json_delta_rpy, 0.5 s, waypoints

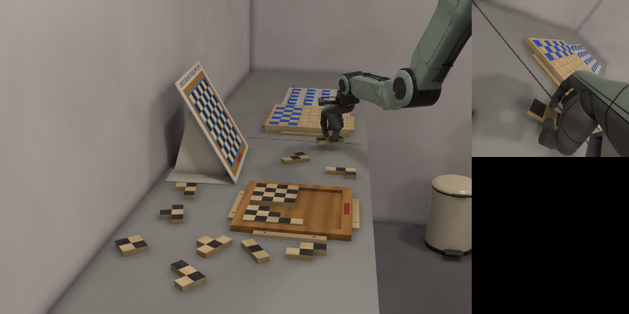R 653 -363 32, 2 -3 -100, 78 -63 4, 12, tips 22 34 129, 25 76 131, 8 54 76, -13 50 68. Base. Camera -345 1291 660, 61 -71 -34, -76 -65 0

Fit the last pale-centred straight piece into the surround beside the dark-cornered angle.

{"arm": {"position": {"x": -3.8, "y": 17.7, "z": 10.9}, "rotation": {"roll": 0.5, "pitch": -0.1, "yaw": -1.0}, "grip": 0.00, "thumb": {"thumb_x": 1.4, "thumb_y": 15.7, "thumb_z": -6.4}, "index": {"index_x": 1.8, "index_y": -14.8, "index_z": -7.3}, "middle": {"middle_x": 0.0, "middle_y": 0.0, "middle_z": -0.1}, "ring": {"ring_x": -1.0, "ring_y": 0.9, "ring_z": -0.7}}, "base": {"forward": -0.1, "left": 0.0, "turn_left": 0.0}}
